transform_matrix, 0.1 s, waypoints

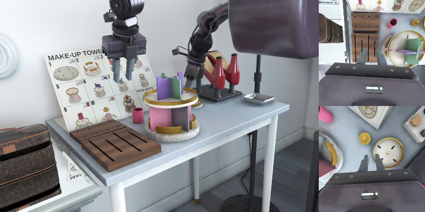R 565 -74 74, 22 22 -95, 71 -71 0, 21. L 412 257 218, 34 1 -94, 2 -100 0, 28. Base. Camera -330 567 389, 82 -47 -32, -51 -86 -6
right matrix: 0.672 0.707 0.219 0.565 0.673 -0.707 0.217 -0.074 0.309 0.002 -0.951 0.074; gripper: 0.021
left matrix: 0.941 0.022 0.337 0.412 0.021 -1.000 0.006 0.257 0.337 0.002 -0.942 0.218; gripper: 0.028
base: 0.000 0.000 0.000

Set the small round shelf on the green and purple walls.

right matrix: 0.685 0.696 0.218 0.565 0.659 -0.718 0.221 -0.073 0.310 -0.008 -0.951 0.073
left matrix: 0.940 0.006 0.341 0.399 0.003 -1.000 0.009 0.316 0.341 -0.007 -0.940 0.188
